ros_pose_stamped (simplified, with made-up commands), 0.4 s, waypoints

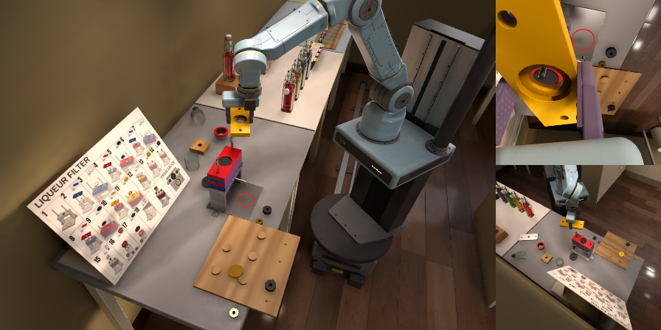R 609 -66 1104, -1 -1 -100, -89 46 0, 55. Base. Camera 1024 636 1689, -37 -62 -69, -87 50 1
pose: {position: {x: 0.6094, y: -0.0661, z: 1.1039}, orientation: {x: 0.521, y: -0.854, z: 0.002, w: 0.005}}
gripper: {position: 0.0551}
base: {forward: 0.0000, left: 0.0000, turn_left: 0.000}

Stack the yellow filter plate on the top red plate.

pose: {position: {x: 0.6887, y: -0.0736, z: 1.1025}, orientation: {x: 0.369, y: -0.929, z: 0.003, w: 0.005}}
gripper: {position: 0.0455}
base: {forward: -0.0002, left: -0.0002, turn_left: 0.000}
